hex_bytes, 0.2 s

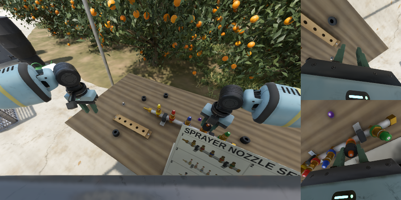R 290 462 258, 0 100 0, 71 0 -70, 34. L -300 405 317, 0 100 0, -100 0 1, 34. Base. Camera 573, 0 72 69, 100 0 0

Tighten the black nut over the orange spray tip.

8067FE8017FC7FDD2FC8E800800800800800800B14800800800
